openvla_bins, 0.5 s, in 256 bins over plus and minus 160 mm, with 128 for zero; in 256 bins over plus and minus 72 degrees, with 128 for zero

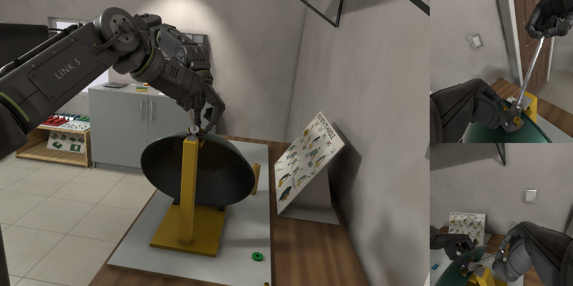R -52 -85 638, 6 43 90, 98 14 -13, 0, tips 16 30 90, 16 46 92, 5 37 56, -8 35 50, -18 34 45. L -30 -35 776, -29 96 -5, -85 -23 47, 1, tips 15 -30 104, 13 -50 105, 5 -38 53, -9 -35 47, -18 -35 43. Base. Camera 538, 8 -94 -33

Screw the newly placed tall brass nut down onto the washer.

128 128 128 128 128 128 1 128 128 128 128 128 128 128 128 128 128 128 128 128 128 128 128 128 128 128 128 128 16 127 132 128 128 126 128 128 129 132 128 128 132 128 129 132 128 128 128
